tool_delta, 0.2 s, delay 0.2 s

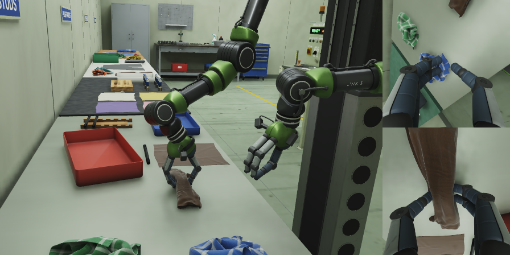R -18 470 974, -1 100 0, -98 -1 -20, 35, tips 0 -32 144, 12 19 147, -12 20 146. L 177 346 786, -54 81 -25, 61 57 55, 17, tips 0 17 146, 12 -16 146, -12 -16 147. Base. Camera 1316, 1 29 96, 100 -4 0

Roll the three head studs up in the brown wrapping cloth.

R500499492497499500485t500508499i500492498m500492498 L500500500500500500501t500500500i500499500m500500500 B500500500
